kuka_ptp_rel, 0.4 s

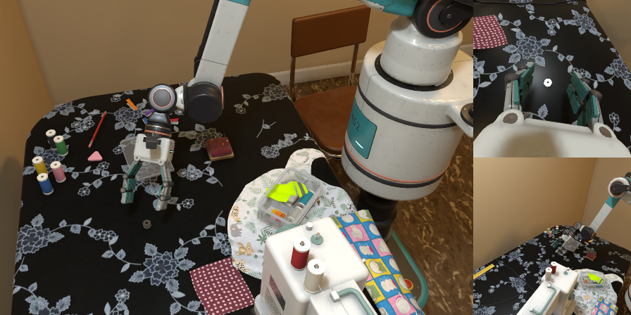R joints 11 73 163 45 77 103, 723 38 80, 35 63 -69, 87 -49 0, 76. Torso joints 253. Camera 706 794 942, -20 -69 -70, -96 26 1

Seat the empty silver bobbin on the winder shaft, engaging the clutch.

PTP_REL {A1 -1.53, A2 4.32, A3 0.83, A4 -0.76, A5 -1.04, A6 1.23}
GRIP(31.3)
